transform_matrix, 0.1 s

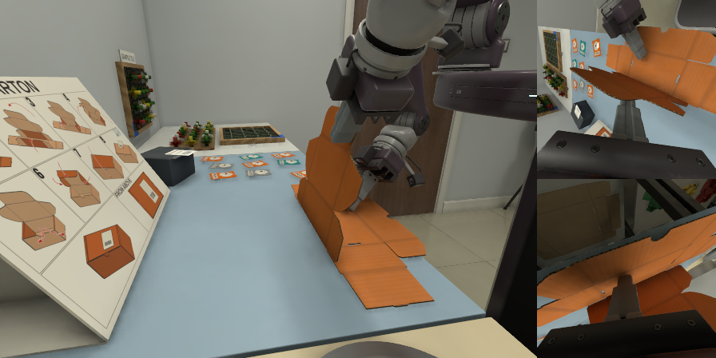R 395 -44 20, 69 30 -66, -13 95 30, 0. L 466 57 181, 1 -65 -76, 1 76 -65, 0. Base. Camera 640 441 258, -16 -93 -34, -99 17 -2
right matrix: -0.711 -0.129 0.691 0.395 0.123 0.945 0.303 -0.044 -0.693 0.300 -0.656 0.020; gripper: 0.000
left matrix: -1.000 0.008 0.012 0.466 -0.002 0.759 -0.651 0.057 -0.014 -0.651 -0.759 0.181; gripper: 0.000
base: 0.000 0.000 0.000

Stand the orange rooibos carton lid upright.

right matrix: -0.724 -0.124 0.679 0.394 0.117 0.947 0.298 -0.044 -0.680 0.295 -0.671 0.013
left matrix: -0.997 0.026 0.068 0.526 -0.020 0.792 -0.610 0.063 -0.070 -0.610 -0.789 0.175
